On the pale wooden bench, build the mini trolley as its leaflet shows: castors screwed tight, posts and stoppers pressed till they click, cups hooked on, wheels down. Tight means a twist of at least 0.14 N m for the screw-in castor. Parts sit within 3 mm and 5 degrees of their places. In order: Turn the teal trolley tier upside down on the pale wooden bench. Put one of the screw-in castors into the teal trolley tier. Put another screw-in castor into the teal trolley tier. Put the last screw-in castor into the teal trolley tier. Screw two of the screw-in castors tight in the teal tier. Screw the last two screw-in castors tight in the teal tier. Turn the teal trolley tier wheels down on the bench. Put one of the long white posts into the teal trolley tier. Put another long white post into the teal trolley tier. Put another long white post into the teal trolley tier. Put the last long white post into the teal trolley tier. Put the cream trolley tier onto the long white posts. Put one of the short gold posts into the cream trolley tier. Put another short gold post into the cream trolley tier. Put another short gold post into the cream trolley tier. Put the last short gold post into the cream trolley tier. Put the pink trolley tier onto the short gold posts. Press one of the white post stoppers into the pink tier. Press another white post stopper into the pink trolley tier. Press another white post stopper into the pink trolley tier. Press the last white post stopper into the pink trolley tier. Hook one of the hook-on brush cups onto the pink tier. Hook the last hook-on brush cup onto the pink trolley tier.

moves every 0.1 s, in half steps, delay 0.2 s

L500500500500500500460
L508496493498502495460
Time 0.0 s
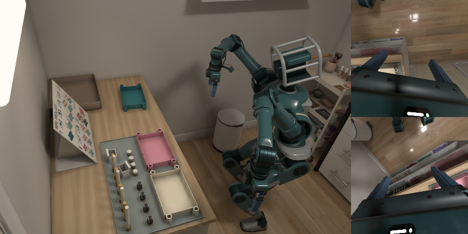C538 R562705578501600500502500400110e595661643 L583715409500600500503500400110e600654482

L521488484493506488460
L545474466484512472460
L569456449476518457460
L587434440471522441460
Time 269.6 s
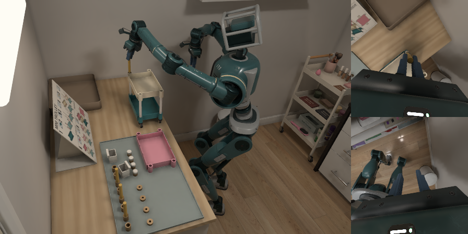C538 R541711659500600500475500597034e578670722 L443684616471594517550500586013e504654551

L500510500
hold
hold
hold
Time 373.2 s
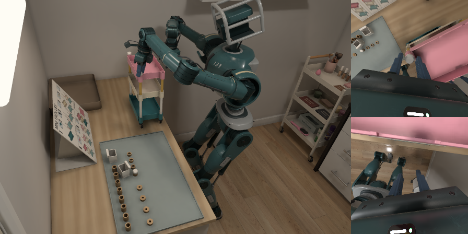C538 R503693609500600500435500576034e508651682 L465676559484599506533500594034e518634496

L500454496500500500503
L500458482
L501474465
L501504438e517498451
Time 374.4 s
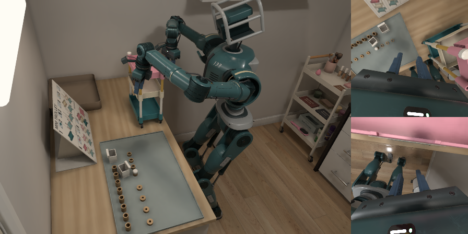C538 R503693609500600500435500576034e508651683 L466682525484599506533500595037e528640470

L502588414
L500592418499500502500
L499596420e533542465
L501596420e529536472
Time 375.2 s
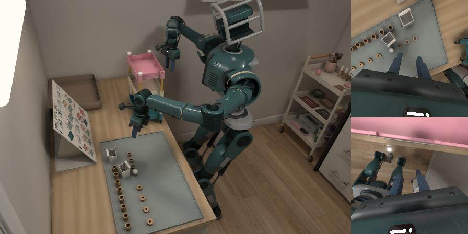C538 R503693609500600500435500576034e508651682 L467719489484599505532500595037e542658453

L502592432
L501580447
L501566465
L500546482
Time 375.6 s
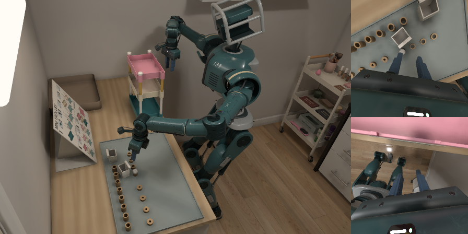C538 R503693609500600500435500576034e508651682 L467739474484599506532499595037e546667450

L501528494
L498512499
hold
hold
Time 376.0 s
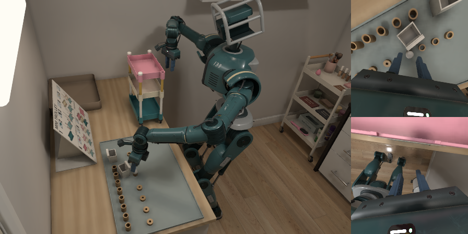C538 R503693609500600500435500576034e508651682 L467750469484599506532499595037e546671450

hold
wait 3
L501498503
hold
L500500500
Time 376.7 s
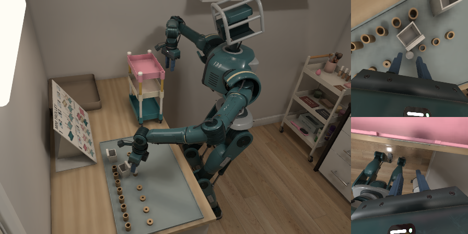C538 R503693609500600500435500576034e508651682 L467750469484599506532500595037e545672450

hold
hold
L499506502498498499497
L499514502
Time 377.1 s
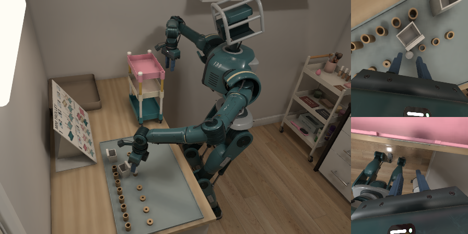C538 R503693609500600500435500576034e508651682 L467750469484599506532500595037e545672450

L499524502499500502500
L500530500
L501530498
L499524497
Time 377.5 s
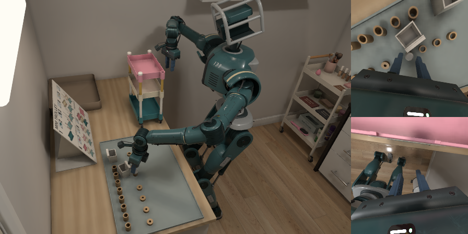C538 R503693609500600500435500576034e508651682 L467754470484599505531501595034e545673451

L498516499
L500510500
hold
hold
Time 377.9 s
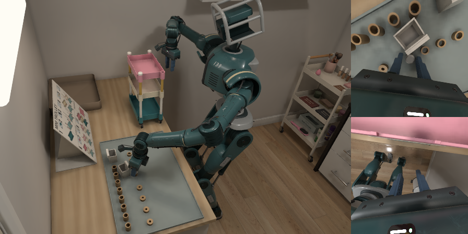C538 R503693609500600500435500576034e508651682 L467758469484599505531501595034e544675452

L500500500500500500465
hold
hold
L500500500
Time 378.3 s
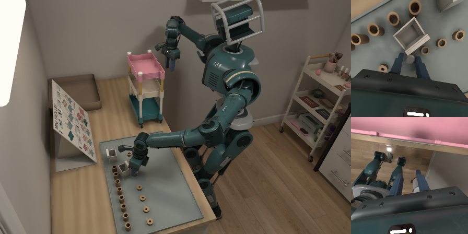C538 R503693609500600500435500576034e508651682 L467758469483599505531501595028e544675452

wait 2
L500492500
L500482500
L499464502e504478495
L502450505e505470494
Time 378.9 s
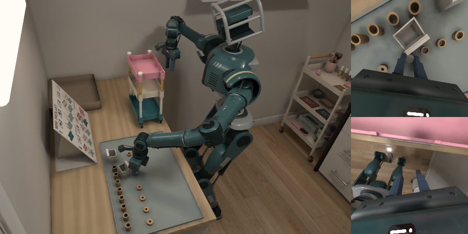C538 R503693609500600500435500576034e508651682 L467758469484599505531501595022e544675452

L504436515
L510430529501502498500
L512426548501504498500
L518428564500504500500
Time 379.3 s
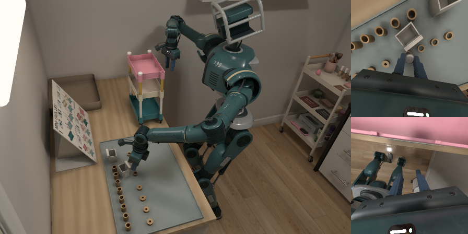C538 R503693609500600500435500576034e508651683 L468748471483598505531501595022e546670450

L521430575500506500500
L523432580501506498500
L523434585501506498500
L524432587501506498500
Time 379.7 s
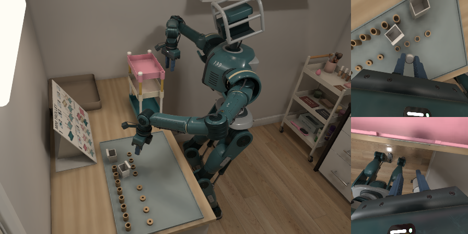C538 R503693609500600500435500576034e508651683 L471733483483598505534501594022e547664449

L524432583501506498500e481464515
L524430583500506500500
L524432583500506500500
L523432585501506498500
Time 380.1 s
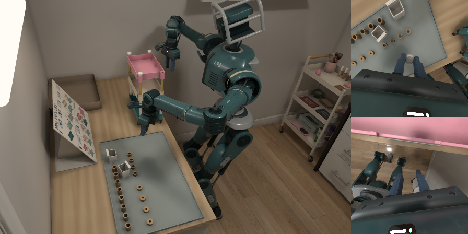C538 R503693609500600500435500576034e508651683 L476719500484599506538501593022e544658452

L523432585501506498500
L525432586501506498500
L524432583500506500500
L524432583502506501500
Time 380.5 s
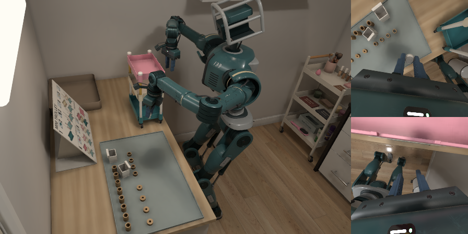C538 R503693609500600500435500576034e508651682 L480705517485599506542501591022e538650457

L524430583502506501500e472452549
L524432583501506498500
L524432583501506498500
L524432583501506498500
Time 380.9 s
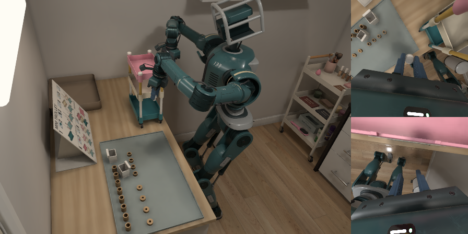C538 R503693609500600500435500576034e508651682 L485690535484599507545501589022e532642466

L524432583500506500500
L524434583500506500500
L522442578
L520456568502504501500
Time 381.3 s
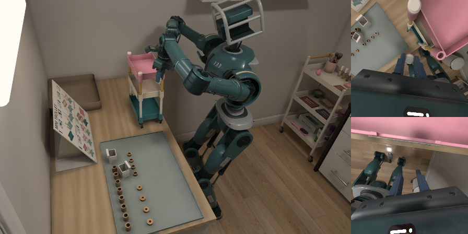C538 R503693609500600500435500576034e508651682 L490676552485599507549501587022e526632479

L514478549502504501500
L510496534
L505510518
L501514507
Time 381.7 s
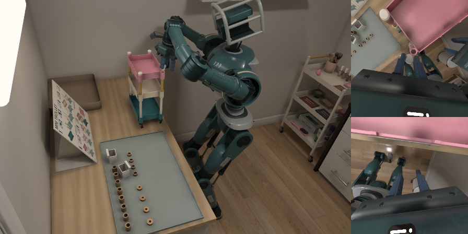C538 R503693609500600500435500576034e508651682 L494667566485599508551501586022e524626490

L500512500
hold
hold
hold
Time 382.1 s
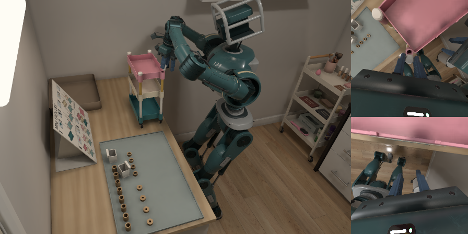C538 R503693609500600500435500576034e508651682 L495669568485599508552500586022e523626492

hold
L496502503
L492506503
L491508505
L492508503
L495508502
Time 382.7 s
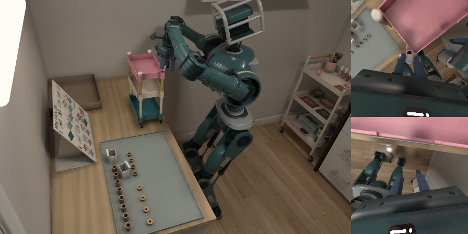C538 R503693609500600500435500576034e508651682 L494670569485599508552500586022e522627492

L497508501
L500508500
L500510500
L500512500
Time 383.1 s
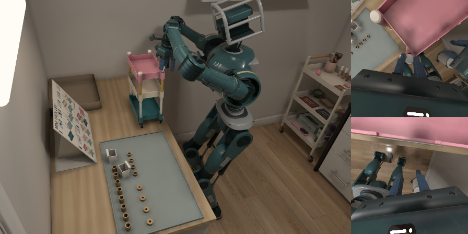C538 R503693609500600500435500576034e508651682 L493671569485599508552500586022e522627493

L500512500
L500508500
hold
hold
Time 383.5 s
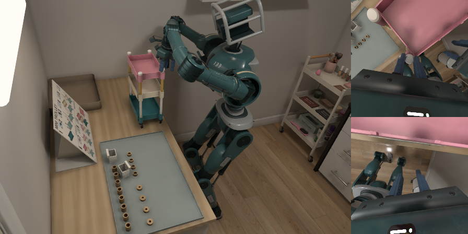C538 R503693609500600500435500576034e508651682 L493674569485599509552500586022e521628492

L500506500
L502514501
L500518500
L500516500
L500516500
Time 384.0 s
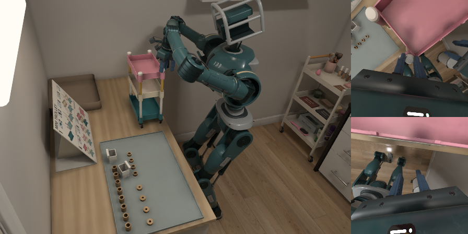C538 R503693609500600500435500576034e508651682 L493675569485599508552500586022e521629492

L500522500
L500522500498500499500
L498522499
L498522499
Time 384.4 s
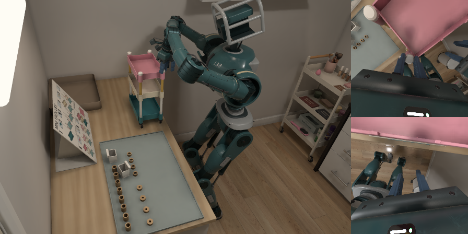C538 R503693609500600500435500576034e508651682 L493676569484598509552500586022e521630492

hold
hold
L498526499
L498530499
L498532499
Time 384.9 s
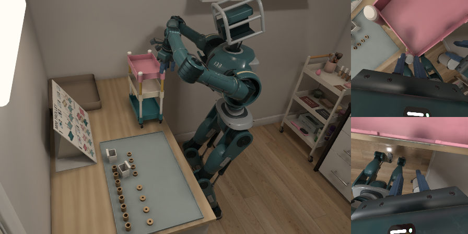C538 R503693609500600500435500576034e508651682 L493676569484598509551501586022e521630492

hold
hold
L501516498
L503504499497500496510e503494504
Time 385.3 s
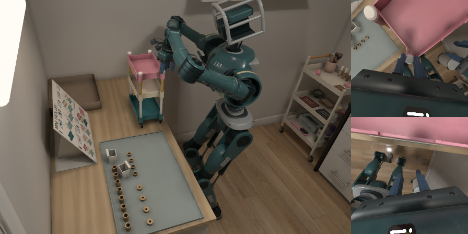C538 R504693609500600500435500576034e508651682 L493676569483598509551501586022e521630492

L500500500e503492504
hold
hold
hold
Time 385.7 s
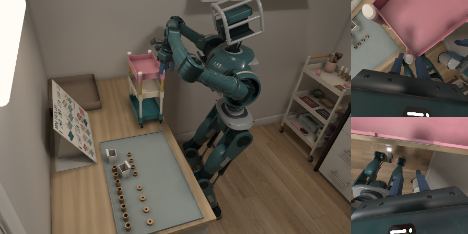C538 R503693609500600500435500576034e508651682 L494677569485598508551501586032e521629492

L500498500
L500496500500502500467
hold
L500498500
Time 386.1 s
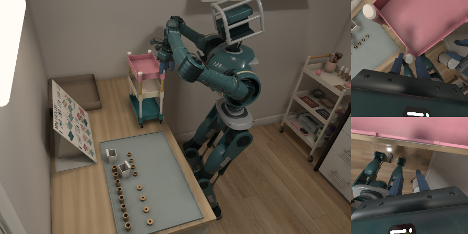C538 R503693609500600500435500576034e508651682 L494676569485599508552501586032e521629492

hold
hold
hold
L500506500501498498500
L500514500
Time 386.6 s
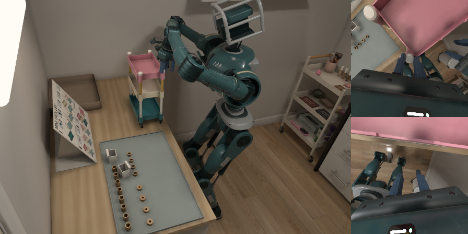C538 R503693609500600500435500576034e508651682 L494676569485598508552501585022e521628492

L500518500
L500524500500500500500
hold
hold
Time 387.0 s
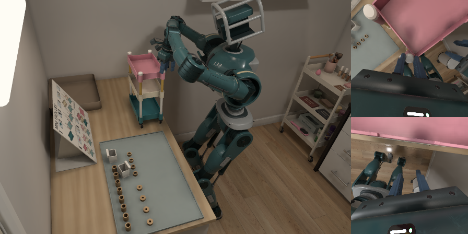C538 R503693609500600500435500576034e508651682 L494676569484598509551501586022e521629492

hold
L500510500
L502502501499500497512
L502500501
L503500499
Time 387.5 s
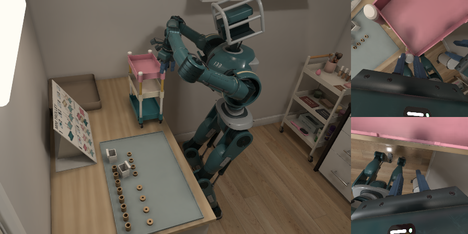C538 R503693609500600500435500576034e508651682 L494676569484598509551501586022e521629492

hold
hold
hold
L500490500
L500480500
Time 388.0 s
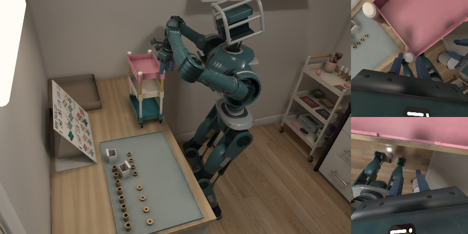C538 R503693609500600500435500576034e508651682 L494676569485598509551500586034e521629492

L498462499
L498452495500504500535
L492456480499512497500
L483476461499520497500
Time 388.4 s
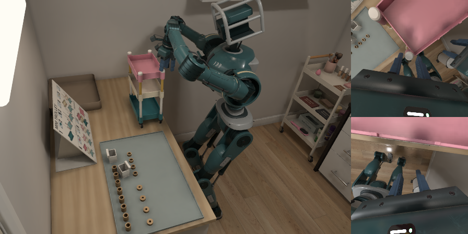C538 R503693609500600500435500576034e508651682 L494671569485598509552500586035e522627492

L472506433498534499500
L463534411496546498500
L459552398496554498500
L456558394496556498500
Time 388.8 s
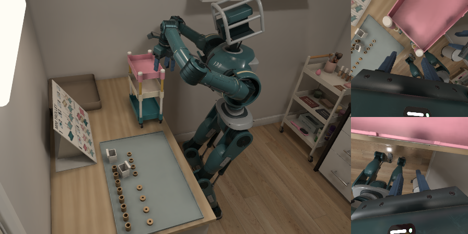C538 R503693610500600500435500576034e508651682 L490668559488599510567500574069e524629487

L457564392495558497500
L457566392494558499500
L458572395494558499500e520548454
L460576400494558499500e518546462
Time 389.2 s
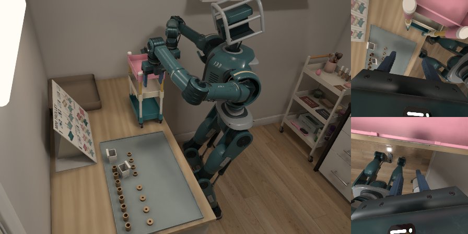C538 R503693609500600500435500576034e508651682 L481680537495599511591500542069e526642473

L460584403493560501500e515546469
L460586403495560502500e516548472
L462588404495560502500e512542479
L461586406494560504500
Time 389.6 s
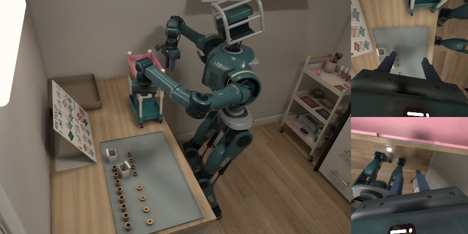C538 R503693609500600500435500576034e508651682 L473696516500600509600500501069e530652464

L461586407494558504500
L461586406494558504500
L461588406494558504500
L461586407494558504500
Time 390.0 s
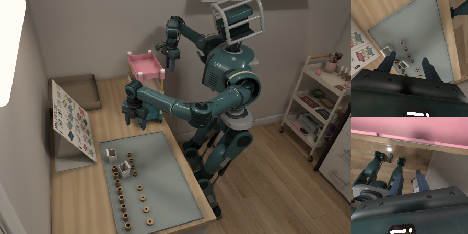C538 R503693609500600500435500576034e508651682 L465714497502600506592500461069e532661461

L461586412496556505500
L465582421496552505500
L472576438496540505500
L480564459496528505500
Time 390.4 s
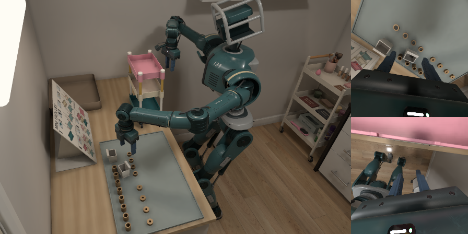C538 R503693609500600500435500576034e508651682 L458732478502600502569500427069e530669462

L488544479498514504500
L495528493499506502500
L498512499
hold
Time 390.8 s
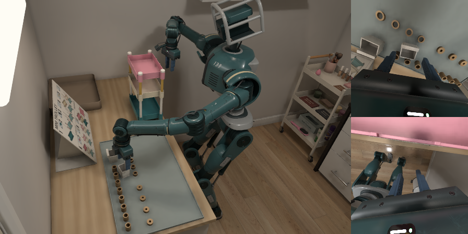C538 R503693609500600500435500576034e508651682 L454744470501600500555500417069e528675466

hold
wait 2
L496510503500500500497
L495520502
L496536503500502500500
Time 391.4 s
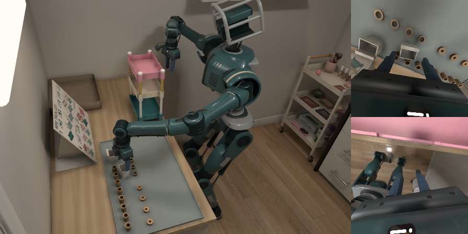C538 R503693609500600500435500576034e508651682 L454745470500600500555500416069e528676466

L496546503
L499550502
L497542501
L500528500
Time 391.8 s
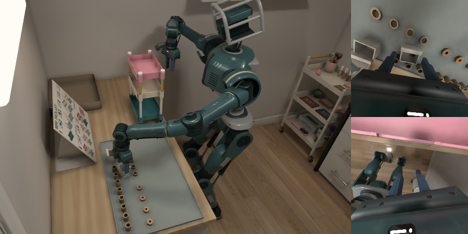C538 R503693609500600500435500576034e508651682 L454752470500600500554500416066e526679468

L500516500
hold
hold
hold
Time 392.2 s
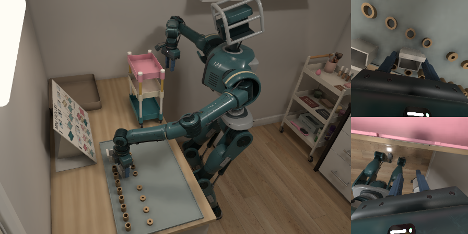C538 R503693609500600500435500576034e508651682 L453758470500600500554500416066e525682471

L500500500500500500460
L500500500500500500460
L500500500500500500460
L500500500500500500460
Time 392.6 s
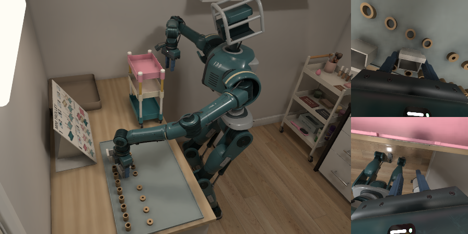C538 R503693609500600500435500576034e508651682 L453759470500600500554500416059e525683471

L500500500500500500490
L500500500500500500490
L500500500500500500490
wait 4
L500490500
L500480500
L497460501
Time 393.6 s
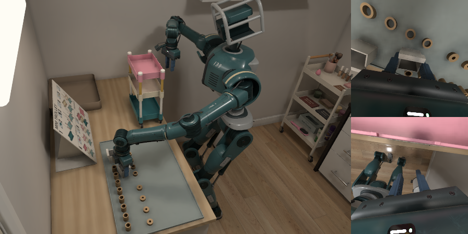C538 R503693609500600500435500576034e508651682 L453759470500600500554500416049e525683471

L494444504500498500500
L485426508500496500500
L475420515500496500500
L466414524499494502500
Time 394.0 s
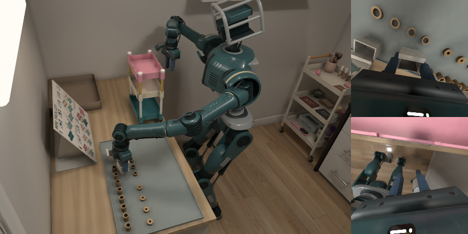C538 R503693609500600500435500576034e508651682 L452749471500600500555500416049e526679469

L464412529497492501500
L464408533498492499500
L467408535500492500500
L471408537499492502500
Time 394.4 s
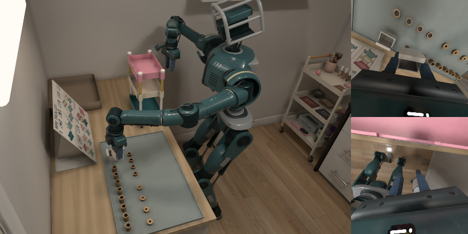C538 R503693609500600500435500576034e508651682 L446731476499600499559499419049e522671473

L476408540499492502500
L482406542500492500500
L487406545501492498500
L492404547501492498500
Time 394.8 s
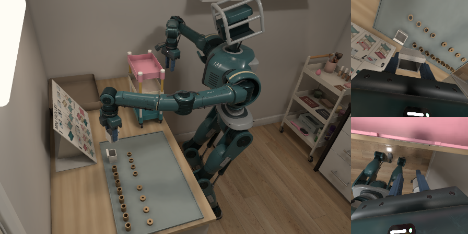C538 R503693609500600500435500576034e508651682 L440712483499600499563500423049e516662482

L496402549500492500500
L503400553502492501500
L509400555503492499500
L512410553501492498500
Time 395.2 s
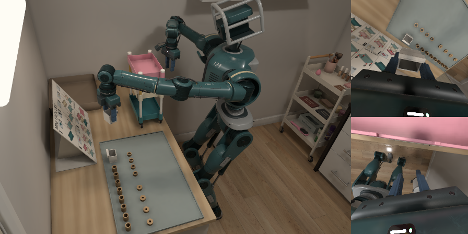C538 R503693609500600500435500576034e508651682 L438692493499600499568500427049e513652493

L515424547501494498500
L513446533
L508466520501498498500
L504484511
